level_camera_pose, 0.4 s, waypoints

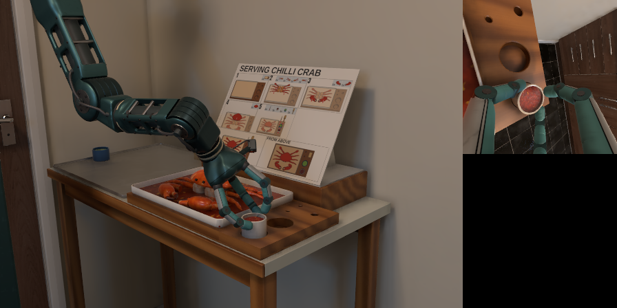R 49 363 934, 59 77 -25, 2 -33 -95, 42, tips 0 -36 152, 14 8 147, -31 18 152. Base. Camera 434, 0 25 97, 100 2 0
R512591484559577475502467405042t500500500i500500500m500500500 B500500500

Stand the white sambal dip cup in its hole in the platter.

R512593484559577475502468405027t500515495i500500499m519489494
